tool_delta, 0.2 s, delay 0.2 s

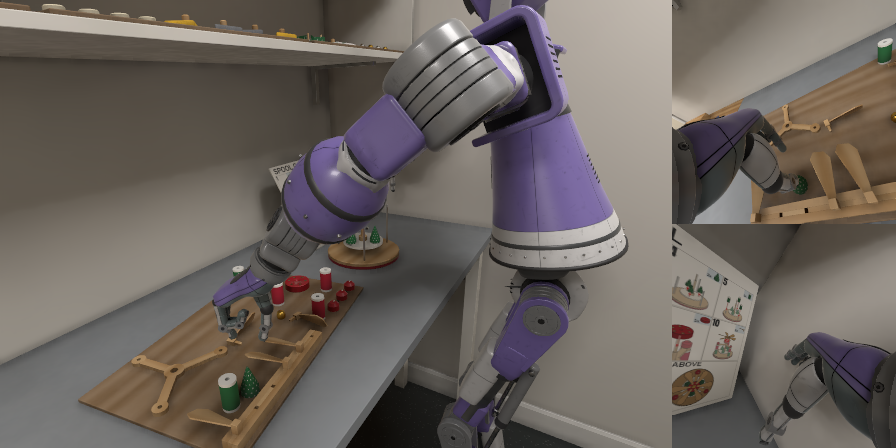R 184 329 1429, -5 91 42, -12 -42 90, 96, tips 15 -12 123, 21 106 124, 4 106 125, -13 107 122. L -168 389 569, 0 100 1, 99 0 -16, 23, tips 15 -20 124, 15 -73 126, 6 -44 74, -10 -40 66. Base. Camera 501, -1 33 94, 100 4 0

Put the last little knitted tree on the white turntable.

R500500500500500500500t500500500i500500500r500500500 L476501534500499500499t500500500i500500500m500500500r500500500 B500500500
